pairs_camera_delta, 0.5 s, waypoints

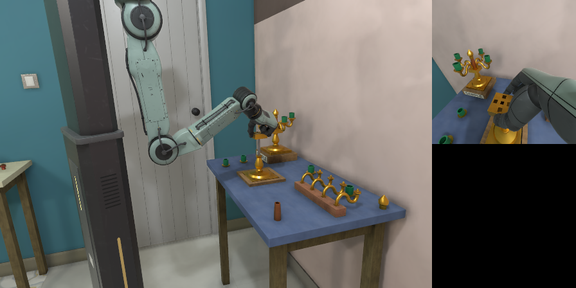R 190 -46 1203, -12 63 77, 97 -9 23, 32, tips 19 21 149, 19 90 150, 8 54 75, -13 51 67. Base. Camera 470, -5 -97 -25

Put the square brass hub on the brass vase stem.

position x=+0 y=+11 z=+2 rotation rx=-0.3 ry=+0.1 rz=-0.3 grip=-15 thumb thumb_x=+5 thumb_y=+39 thumb_z=-11 index index_x=+6 index_y=-39 index_z=-12 middle middle_x=+0 middle_y=-1 middle_z=+1 ring ring_x=+0 ring_y=-1 ring_z=+1 | base forward=+0 left=+0 turn_left=+0.0
